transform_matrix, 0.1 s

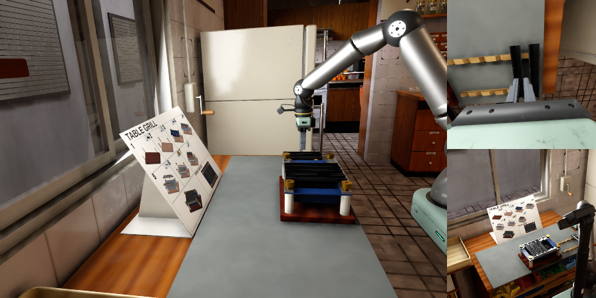R 460 -291 73, -1 1 -100, 0 -100 -1, 9. Base. Camera 568 865 410, 17 -94 -29, -98 -17 -5
matrix: 1.000 -0.001 -0.006 0.460 -0.001 -1.000 0.005 -0.291 -0.006 -0.005 -1.000 0.073; gripper: 0.009
base: 0.000 0.000 0.000

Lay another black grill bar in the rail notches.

matrix: 1.000 -0.002 -0.005 0.460 -0.002 -1.000 0.000 -0.294 -0.005 0.000 -1.000 0.072; gripper: 0.010
